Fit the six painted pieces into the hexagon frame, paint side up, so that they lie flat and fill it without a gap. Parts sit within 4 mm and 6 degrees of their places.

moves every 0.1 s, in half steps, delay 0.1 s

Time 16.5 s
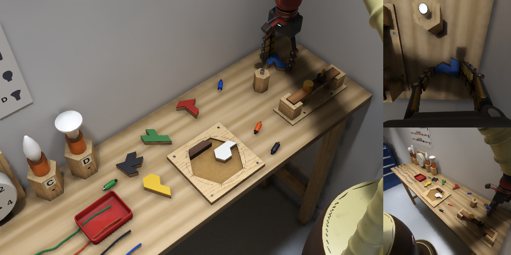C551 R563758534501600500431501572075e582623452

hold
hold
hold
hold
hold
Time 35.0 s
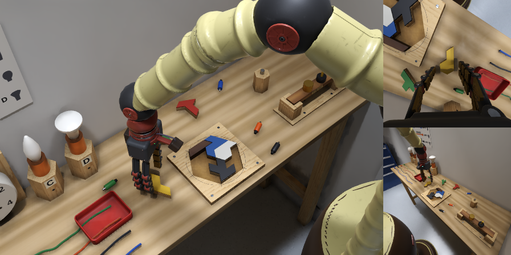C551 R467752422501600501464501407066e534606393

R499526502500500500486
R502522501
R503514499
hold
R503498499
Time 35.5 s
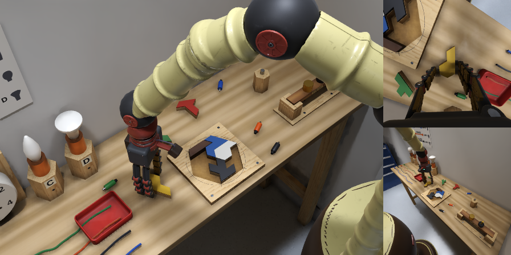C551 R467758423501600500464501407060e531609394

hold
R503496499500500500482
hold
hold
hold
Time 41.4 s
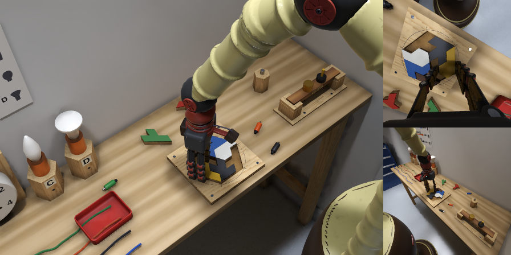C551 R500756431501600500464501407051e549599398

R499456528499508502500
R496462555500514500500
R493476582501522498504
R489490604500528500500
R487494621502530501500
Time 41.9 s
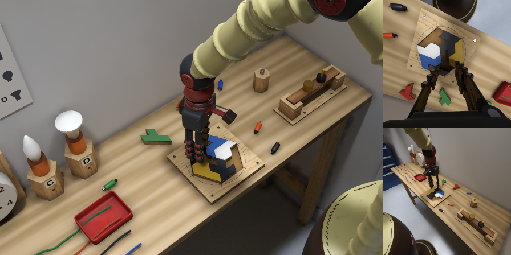C551 R499747443501600500455500411044e552598402

R489496624502532501500
R491498620502532501500
R493504606503530499500
R492508588504524500500
R493508560504516502500
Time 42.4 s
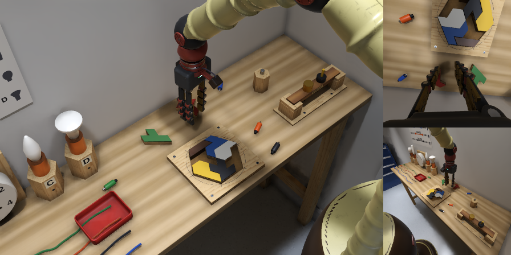C551 R495748475501600499431500427044e549608419

R497506536502510501500
R501502513
R501498503
hold
R503498499502500501500
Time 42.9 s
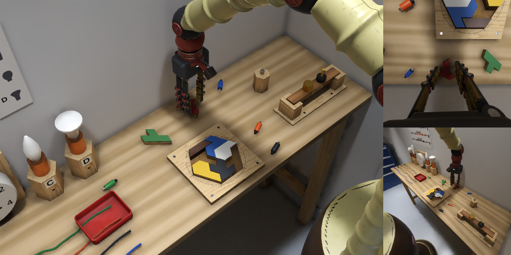C551 R494750484501600500425500434044e548612424

hold
hold
hold
R503502499
R504508502
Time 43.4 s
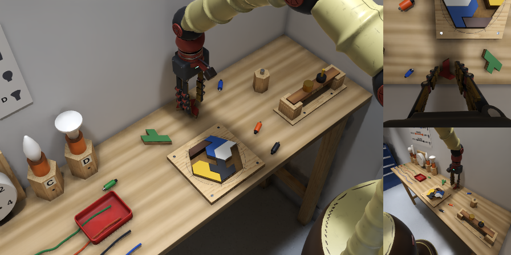C551 R494750485501600500425501434044e548612424

R505518504500498500500
R504524506500498500486
R503522503
R503514499
R503504497
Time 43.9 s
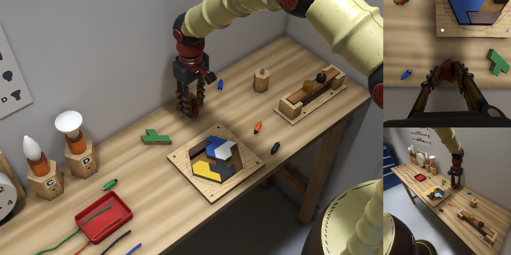C551 R494756486501600500426501433044e546616426

hold
R503496499
R503498499500500500482
Re491500511
R503496499
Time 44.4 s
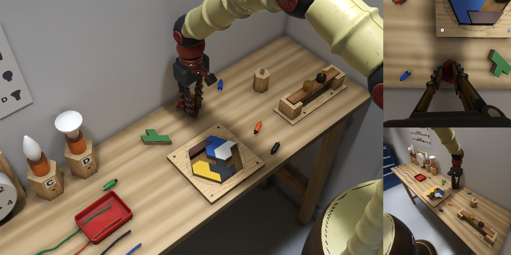C551 R494757486501600500426501433024e546617427

hold
hold
hold
hold
hold
R503488499
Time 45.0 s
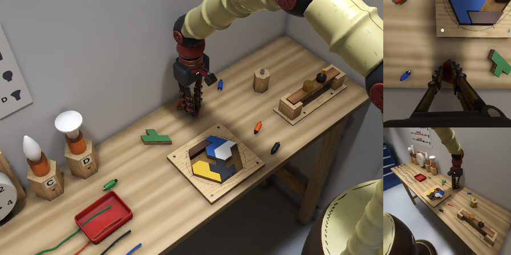C551 R494757486501600500426501433021e546616427

R502476496
R504458486501496503500
R509446469500492500500
R515446445500484500500
R520456424500478500500
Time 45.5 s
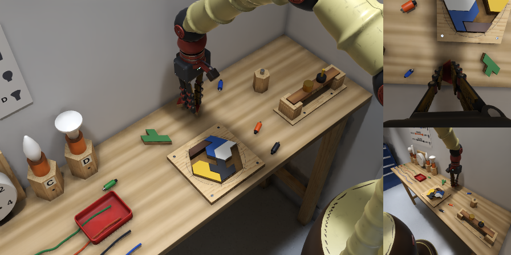C551 R495748481500600501429501430021e548610423

R525474402498472499500
R527488388498468499500
R528500386498468499500
R527504388498468499500
R525514404498472499500
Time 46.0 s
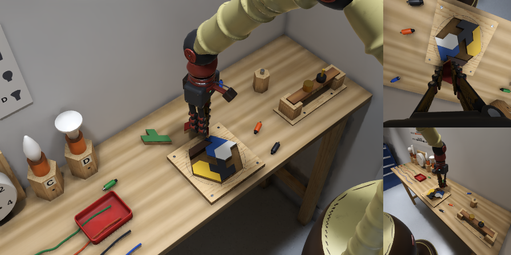C551 R501745454500600501451501413021e554598407

R520520424498478499500
R515520450498486499500
R509512474498492499500
R505506489
hold
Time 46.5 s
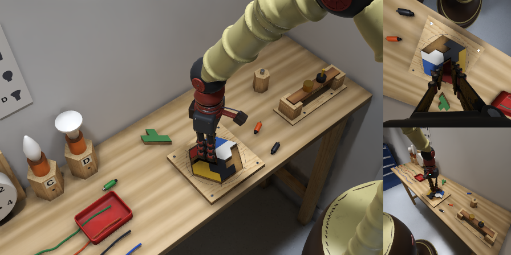C551 R505749439501600501464501407021e554595400

R503498499
hold
hold
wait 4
R502498496
R502502496
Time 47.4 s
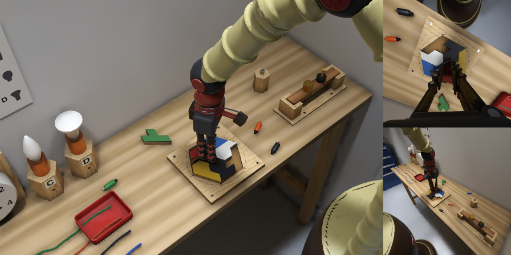C551 R505750439501600500464501407021e554596400

R503506497
R503508499
R503506499
R503502499
R503500499
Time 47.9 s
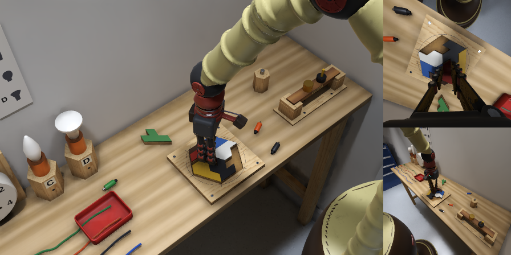C551 R505752438501600500464501407021e553597401

hold
hold
hold
R503500499
R503502499
R503504499
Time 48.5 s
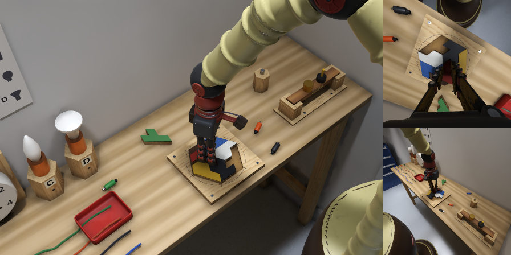C551 R505753438501600500464501407021e553597401

R501506498500500500517
hold
hold
Re492498508
hold
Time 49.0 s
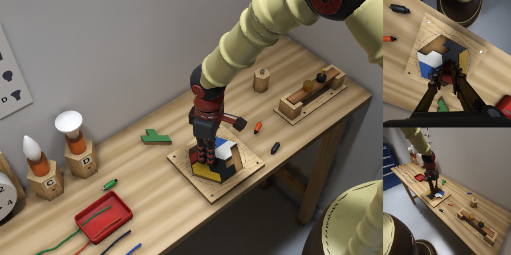C551 R505754438501600500464501407021e552598402

hold
hold
hold
hold
hold
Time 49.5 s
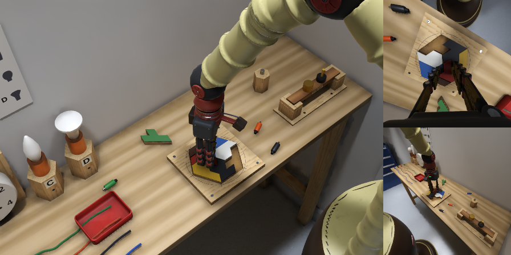C551 R505754438501600500464501407037e552598402

R503492499
R497482501500502500529
R478470510499510502500
R457464523499520502500
R429474537500534500500
